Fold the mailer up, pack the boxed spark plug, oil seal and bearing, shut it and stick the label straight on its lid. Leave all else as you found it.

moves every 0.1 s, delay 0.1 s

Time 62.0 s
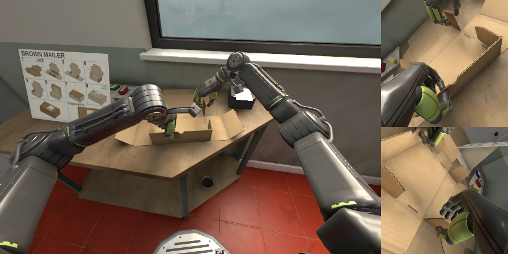C544 R512587380498597526400500492023t515527624i521566625m504564625r487564622l472567609e573563313 L479592335499600491492491401000t520462605i520447604m507455563r490457556l478458551e407567298 E495544

Rt500503500i500496500r500494500l500495500 Lt500480485i503514493
Rt500504500i500496500m500495500r500494500l500495500
Rt500504500i500496500m500495500r500494500l500495500
Rt500504500i500496500m500495500r500494500l500495500
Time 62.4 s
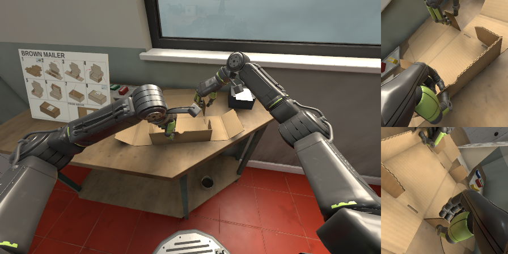C544 R512587380498597526400500492015t515531624i521561625m504559625r487557622l472561609e573563313 L479592335499600491492491401000t520462605i520447604m507455563r490457556l478458551e407567298 E495544

Rt500504500i500496500m500495500l500495500
Rt500504500i500496500m500495500l500495500
Rt500504500i500496500
Rt500504500i500495500
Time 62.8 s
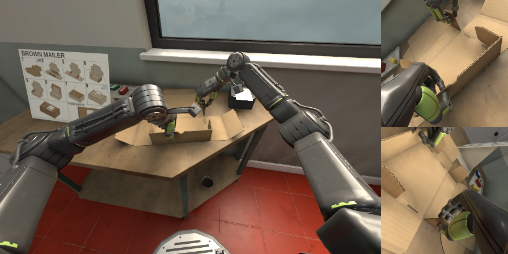C544 R512587380498597526400500492005t515535624i521556625m504553625r487552622l472555609e573563313 L479592335499600491492491401000t520462605i520447604m507455563r490457556l478458551e407567298 E495544

Rt500499500i500495500
Rt500508498i500497499m500497499r500496499l500497500
Rt502523490i499490495m501493496
Rt505537481i499484491m501490494
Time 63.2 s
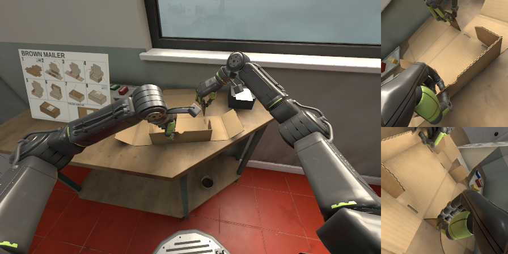C544 R512587380498597526400500492001t515536625i521552625m504551626r487551622l472553609e573563313 L479592335499600491492491401000t520462605i520447604m507455563r490457556l478458551e407567298 E495544

Rt505539478i499482490m501488493r502493497
Rr502492496l501499500
hold
hold
R500499496507501501500
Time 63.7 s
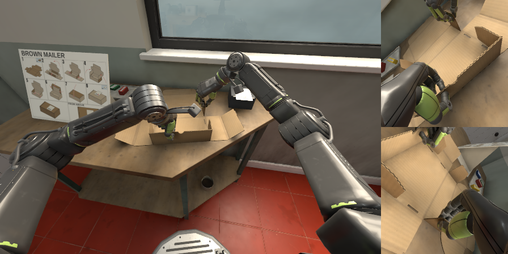C544 R512587380498597526400500491000t515539624i520551624m504551625r487550622l472550609e573563313 L479592335499600491492491401000t520462605i520447604m507455563r490457556l478458551e407567298 E495544

R500498492513501501500
R501498489516501501500e529512487
R500499489516500502500e528511486
R500500489516500502500
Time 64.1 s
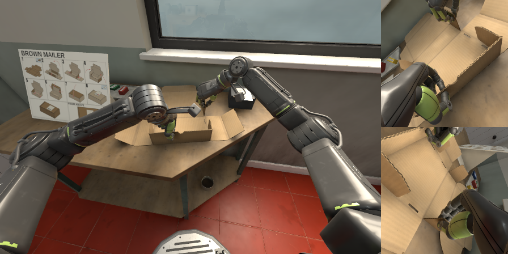C544 R512586378497591541400501492000t515539624i520551624m504551625r487551622l473549609e581567309 L479591335499600491492491401000t520462605i520447604m507455563r490457556l478458551e407567298 E495544

R500500489516500501500
R500501489516500501500
R500502489516500502500
R500503489516500502500
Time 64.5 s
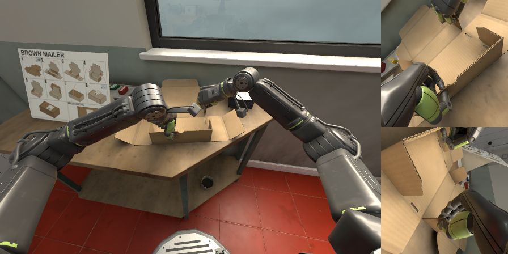C544 R513586375496579562400501492000t515539623i520551624m504551625r487551622l473549609e591571303 L479591335499600491492491401000t519461605i519447604m507455563r490457556l478458551e407567298 E495544

R500503489516500502500
R499504489516500501500
R499505490516500501500
R500506490512500501500
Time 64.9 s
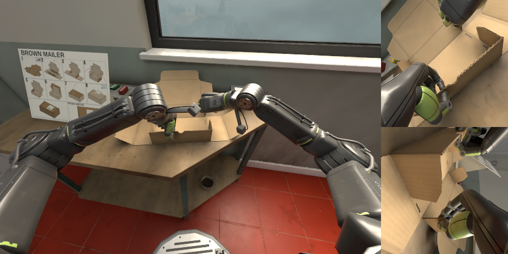C544 R513586371494562578400500492000t515539623i520551624m504551625r487551622l473549609e598577296 L479591335499600491492491401000t519461605i519447604m507455563r490457556l478458551e407567298 E495544

R500508490508500501500i500483492m501487493r502491495
R500510491
R500512491
R500514491 L499506499
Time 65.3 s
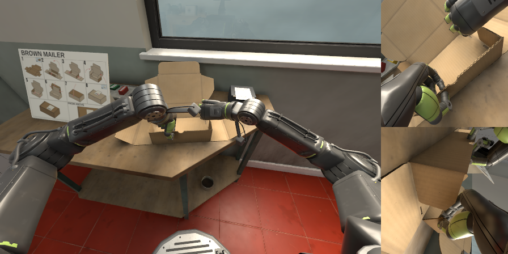C544 R513588368493550586400500492000t515539624i519550624m508551625r487550622l473549609e601581292 L479591335499600491492491401000t519461605i519447604m507455563r490457556l478458551e407567298 E495544

R500515491t507538479i500485492m497487493r501494497
R500513494
hold
Rt508538478i497486492m500489493r501495498l501498499
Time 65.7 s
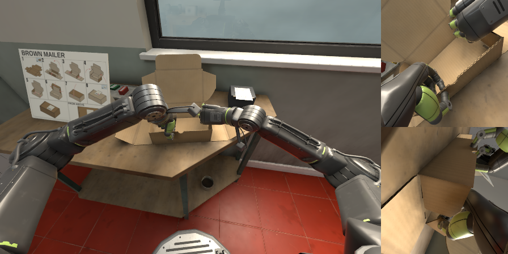C543 R513590365493549587400500491000t513538624i523550624m505550625r487550621l473549609e603582290 L479591335499600491492491401000t519461605i519447604m507455563r490457556l478458551e407567299 E495544

hold
Lt499484489i502511496
Rt510539478i497486493m503490495 Lt500494497i501504499
L499505499t500501500i500499500
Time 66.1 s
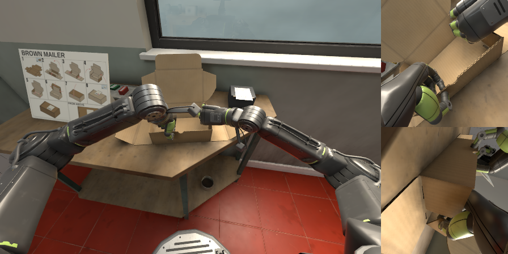C543 R513590364493549587400500491000t512538624i522550624m502550624r487550621l472549609e603582289 L479591335499600491492491401000t519461605i519447604m507455563r490457556l478458551e407567299 E495544

L499504499t500503500i499497500
L499502500t500505501i499495500
L499498501t499509500i498489502m500501505r500500503l501502503
Rt511539478i493486493 L499494501t499508502i499492503m500502507r500501504l500501503
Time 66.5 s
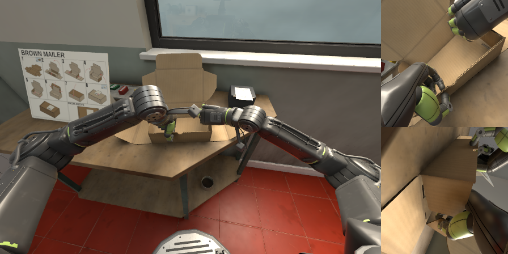C544 R513590364493549587400500492000t513538624i527549624m502549625r487549621l473548609e603582289 L478592335499600490492490401001t519465605i519444604m507455563r490457556l478458551e407568298 E495544

L498485500t498513501i498488503m500502507r500502507l501502506e498485502
Rt511539477i494485492 L497477499t498513502m499500506r500501504l500501503e495476502
L495472499t499505500m499500505r500500504e494472501
L495473499t500499499i500497500r500500502l500500502e494471500
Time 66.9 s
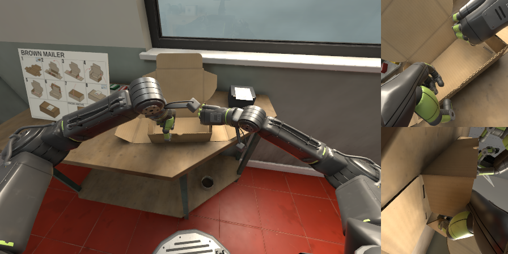C544 R513590364493550586400500492000t513538624i521551624m502550625r487550621l472549609e603582289 L478587335499600490492490401020t517479607i517431607m507457571r490459562l478460556e406562299 E495544

L497482500t500496499m500500502r500500502e497480500
R501507501 Li500499500r500500502e500491500
Rt513539477m503489493 L500499500r500500502l501500502
hold
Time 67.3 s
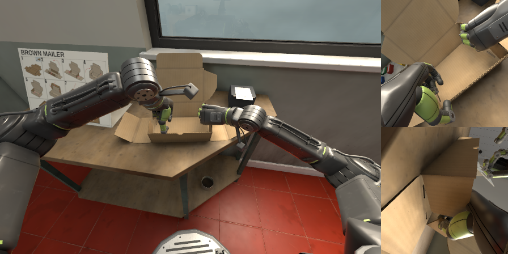C544 R513590364493550586400500491000t512538624i521551624m502550625r487550621l472549609e603582289 L476579335498599490492490401021t517478606i517429607m506457574r490459564l478460558e404553299 E495544

Lr500501501
Ll500501501
hold
L499500501
hold
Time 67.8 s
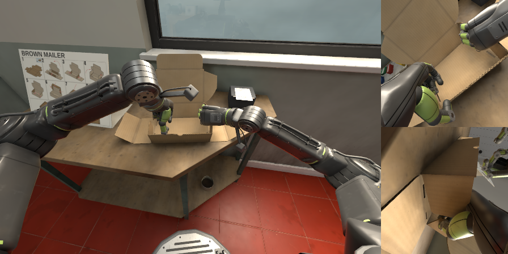C544 R513591364493550586400500491000t513539624i521551624m502550625r487550621l472549609e603582289 L477580335499599490492490401020t517478606i517429607m506457574r490460566l478461560e404554299 E495544

hold
Rt514539477
hold
Lt500500501i500499502
Lt501505509i499492511m500499512r500501505l501500501
Lt501517516i501479517m499488532r499499524l501502514
Lt501528516i503473515m498459548r498474550l499490538
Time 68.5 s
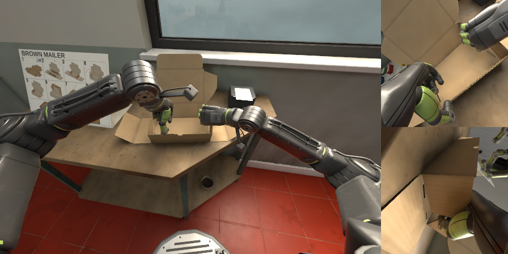C544 R513591364493550586400500491000t513539624i521551624m502550625r487550621l472549609e603582289 L476580335499599490492490401025t517480611i516423615m506457581r490461569l479462561e404554299 E495544

Rt515539477 Lt498529508i504478506m498445539r497443550l494459547
Lt499518501i502490500m499454519r499440531l492438530
Lt498508499i502495499m500471503r499456507l494448508
Lt499503499m500487499r500483498l499473495
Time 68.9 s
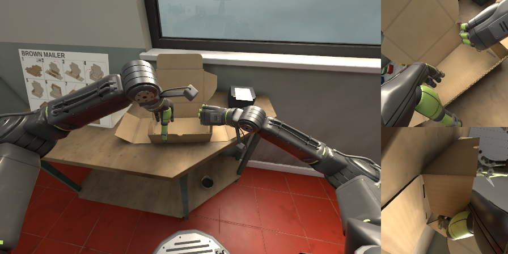C544 R513591364493550586400500491000t513539624i521551624m502550624r487550621l472549609e603582289 L476580335499599490492490401093t516510623i519401626m504403626r487406623l472415610e404554299 E495544

Lr500491499l500489495
Lt499494501i501501500m500503500r500502499l500502501
L496498503502507501500t499483501i500511500m500512500r500512500l500510504
Rt516540476m503488493r501496498 L492496508504517503500m500512500r500511500l500509504
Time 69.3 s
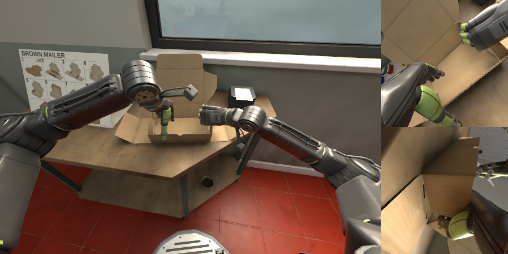C544 R513591364493550586400500491000t513539624i521551624m502550624r487550621l472549609e603582289 L476580335498600490490490401096t515509624i521399626m504396625r487397622l472401605e404554299 E495544

L489495511505522504500t500487500i500507499m500511500r500512500l501509503
L489495511505522504500t500488500i500508499m500512500r500512500l500514501
Rm499489494 L489495511505522504500t500486500i500512500m500512500r500512500l500514501
L489495511506522504500t500486500i500512500m500512500r500512500l500511500
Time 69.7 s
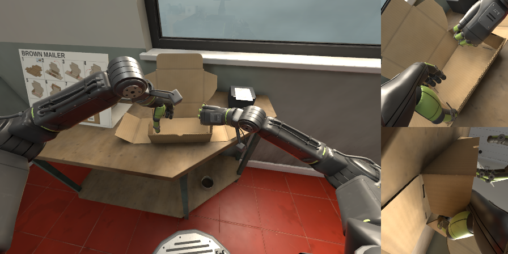C544 R513591364493550586400500491000t515539624i521551624m507550625r488550621l473548609e603582289 L472578340490600499460495408063t515491624i521412625m504412625r487414622l472417610e399554296 E495544

L489496511506522504500t500490500i500512500m500512500r500512500
L489496511505522504500t501500500i500501500m500501500r500505500l500499500
L489495511505522504500t501488498i500508499m500504499r500504500l500501500
L489495511506522504500t500501500i500503500m500502500r500503500l500502500
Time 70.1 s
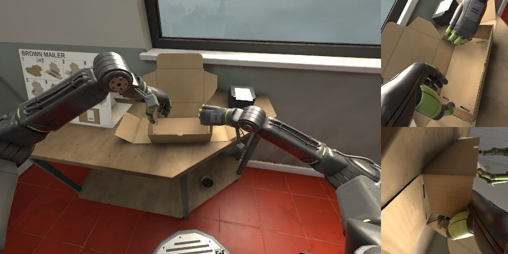C544 R513591364493550586400500491000t514539624i521551624m504550625r488550621l472548609e603582289 L467576346485598511432499426043t515480624i521423625m504422625r487425622l472423609e394555292 E495544

L488496511506522504500t501485497i500510499m500507499l500503500
L488496511505522504500t500503501i500501500m500502500
L488495511505523504500t500494499i500503499m500502499
L488495511506523504500t499507502i500499501m500501501
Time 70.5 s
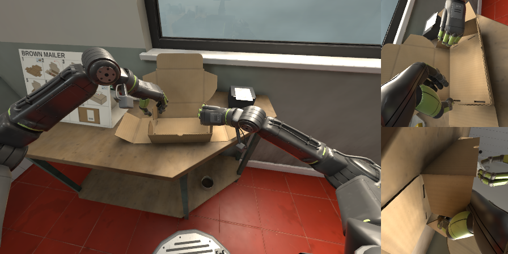C544 R513591364493550586400500491000t514539624i521551624m504550625r488550621l472548609e603582289 L462574351485596524412498453029t516472623i521430625m504427625r488428622l472426609e391556290 E495544

L488496511506522504500
L489496510505521504500
L493497507504515503500t500502500m500501500e500498500
Le500498500
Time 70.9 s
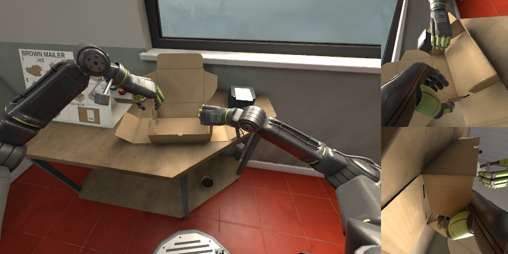C544 R513591364493550586400500491000t514539624i521551624m504550625r488550621l472548609e603582289 L457572356490593536402496482034t515477625i521429626m504428626r488428622l472426609e391557289 E495544

Rt515540476i499485493r501497499
hold
L500500500
Ri502487494r500496498 L500507506498501500500
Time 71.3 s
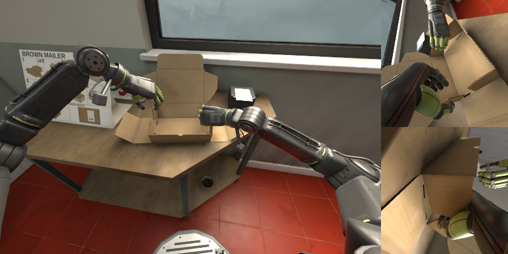C544 R513591364493550586400500491000t515539624i517551624m504550625r488550621l472548609e603583289 L457573356490592537401495485034t515478624i521429626m504429625r488428622l472426609e391557289 E495544

L499517513497502500500
L499522516497503500500
Ri498484492r501497499 L500522516497503500500
L500521514497502500500
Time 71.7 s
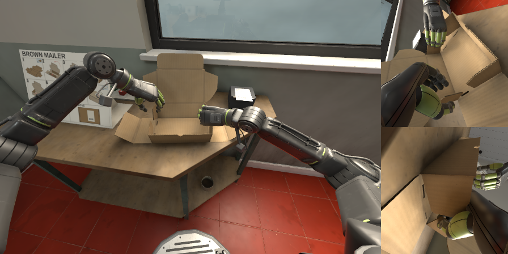C544 R513591364493550586400500491000t516539624i522551625m504550625r487550621l473548609e603583289 L457580362491594533401494488034t515478624i521429626m504429625r488428622l472426609e393559291 E495544

L500519512
Ri496483491m501488494 L500518510500501500500
L500518508
L500511505
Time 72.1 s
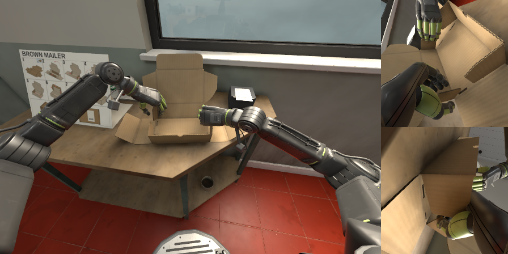C544 R513591364493550587400500491000t517539624i522551625m507550625r488550621l473548608e603583289 L457589366492595531401494491034t515478624i521429626m504429625r488428622l472426609e397563293 E495544

Ri498484492m497489494r500496498 L500504502
hold
Lt500496500i500505500m500504500r500504500l500503500
Lt500495500i500506500m500505500r500505500l500505500
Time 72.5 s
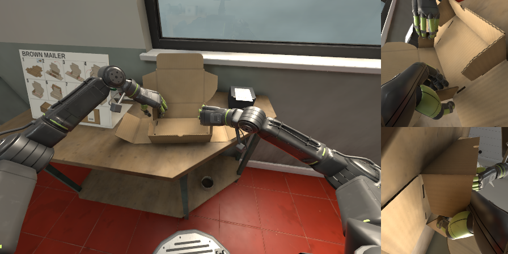C544 R513591364493550587400500491000t517539624i521551624m508550625r487550621l473548608e603583289 L457591367492595531401494491033t515478624i521429626m504429625r488428622l472426609e398564294 E495544

Lt500495500i500506500m500505500r500505500
Ri499485493m497488494l502499499 Lt500495500i500507500m500505500r500506500l500505500
Lt500496500i500507500m500505500r500505500l500505500
Lt500496500i500507500m500505500r500506500l500506500
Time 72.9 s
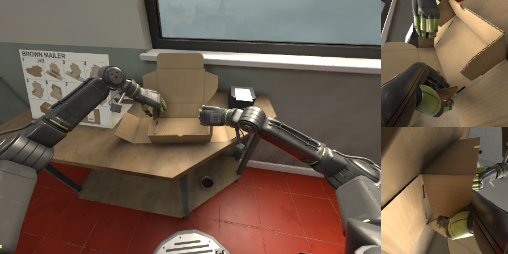C544 R513591364493550586400500491000t516539624i520551625m504550625r487550621l473548608e603583289 L457591367492595532401494491020t515472624i521437626m504435626r488435622l472432609e398564294 E495544

Lt500496500i500507500m500506500r500506500l501506500
Lt500496500i500507500m500506500r500506500l501506500
Lt500495500i500507500m500506500r500506500l500506500
Lt500495500m500506500r500506500l500506500
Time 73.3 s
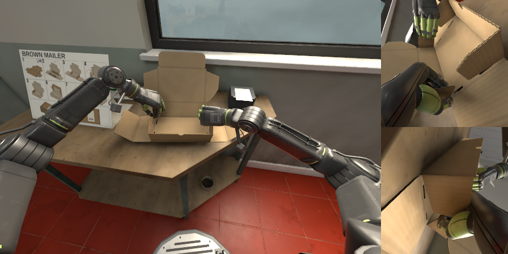C544 R513591364493550586400500491000t516540624i519552625m502550625r487550621l473548608e603583289 L457591367492595532401494491008t515467624i521445626m504442626r487442622l473439610e398564294 E495544

Rl501500500 Lt500495500m500506500r500506500l500506500
Lt500497499i500504499m500501499r500502499l500507500
Lt502481492i499512495m500504497r501505498l500507500
Lt504467483i498519491m500507495r501507497l501503499
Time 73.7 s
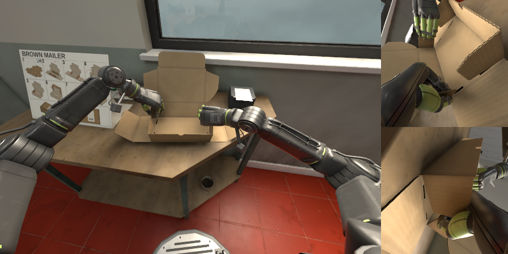C544 R513591364493550586400500491000t516540624i519552625m502550625r487550621l472548608e603582289 L457591367492595532401494491001t515465625i521450626m504447625r487445622l472446610e398564294 E495544

Lt506460478i498522489m501510495l502505498
L498499500t505462479r501506497l502505498
Rt513538477m503487493 Li497523488r501507497l501504499
Lt505463479i497524487l502503499
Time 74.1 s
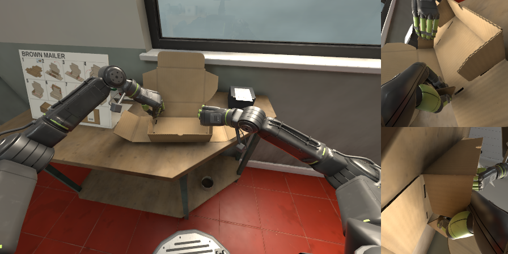C544 R513591364492550586400500491000t516540624i519552625m502550625r487550621l472548608e603583289 L457591367492595531401494491000t515461624i521450625m505448624r488447622l472447610e398564294 E495544

Lr501505498l502504499
hold
Rt507523490i501492496m498493496r500498499l499500500 L498500499502499499500
Rt500502500i500499500m499499500r500499500l499500500 L498501497506499499500
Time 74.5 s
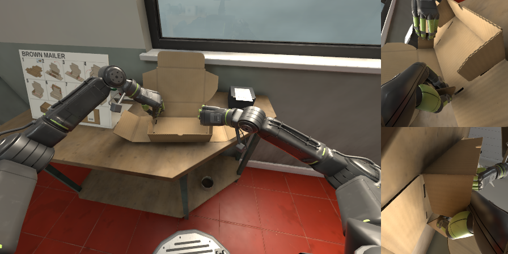C544 R513591364492550586400500491000t517539624i519551625m507550625r487550621l473548608e603583289 L457591367492594532401494492000t516462624i521451625m505449624r488447622l472448610e398564294 E495544

Rt500498500i499502500m500502500r500502500l499502500 L498501495509499500500e485504489
Rt500497500i499504500m501504500r500504500l500504500 L499501494510499500500e484503488
Rt501492499i499511500m502513501r500514500l500510501 L499502494511499500500l503504498
Rt500484499i500518501m500517500r500516500l500517501 L500502494511499500500
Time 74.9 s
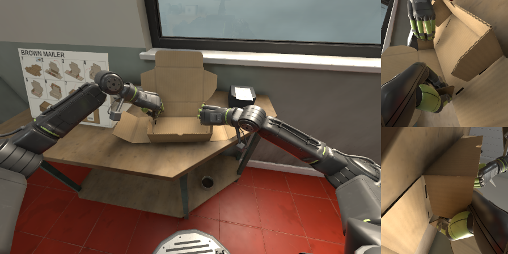C544 R513591364493552585400500492003t516536624i519554624m507554625r487552621l472551608e603582289 L457591366491590543401495490000t516461624i521450625m505449624r488448622l472448610e393565290 E495544

Rt499482500i501515501r501511500l500519501 L500503494511500500500
Rt499489500m499508499r501510501 L500503494511500500500l501501499
Rt499499501i501503500l500508500 L500503495510500500500
Ri501501500m499501500 L501503495511500500500
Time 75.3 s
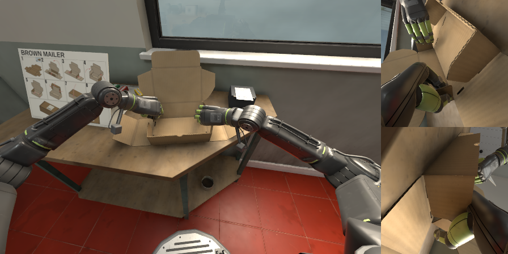C544 R513592364493552585400500492036t515519624i520570625m506570625r488568621l472570609e603582289 L457593364491582557401497489000t516462624i521450625m505449624r488449621l474450609e388568284 E495544

Rt500504500m498500500 L501504495511500500500
Rt500502500 L500505495511500501500i497525487l501500500
L500503496509500501500
L500501497
